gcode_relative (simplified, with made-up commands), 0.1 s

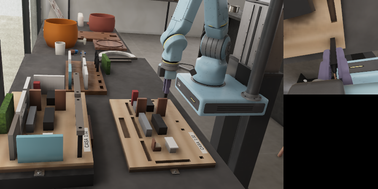R 338 202 73, 0 1 -100, 0 -100 -1, 10. Base. Camera 719 1223 508, -24 -89 -40, -97 22 11

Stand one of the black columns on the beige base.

G91 G1 X0.3 Y-0.1 Z-2.4 A0.0 B0.0 C0.0 S7.6
